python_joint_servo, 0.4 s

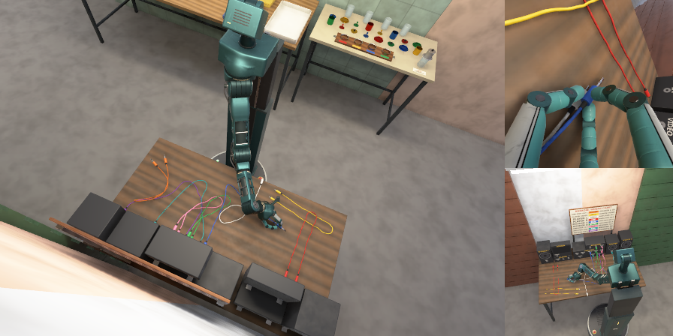R joints -34 25 62 42 -96 -3, 400 411 25, 11 77 -63, 90 19 39, 14, tips 0 -16 152, 11 6 151, -15 9 153. Torso joints 687. Base. Camera 870 305 1374, -47 -10 -88, -39 91 11
arm.servo_j([-0.601, 0.437, 1.077, 0.735, -1.674, -0.044])
arm.gripper.move(0.014)
arm.move_thumb(0.000, -0.016, 0.152)
arm.move_index(0.011, 0.006, 0.151)
arm.move_middle(-0.015, 0.009, 0.153)
torso.move(0.687)
base.move(0.000, 0.000, 0.000)

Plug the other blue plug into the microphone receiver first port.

arm.servo_j([-0.602, 0.437, 1.073, 0.733, -1.672, -0.043])
arm.gripper.move(0.000)
arm.move_thumb(0.000, -0.010, 0.150)
arm.move_index(0.006, 0.004, 0.149)
arm.move_middle(-0.007, 0.005, 0.149)
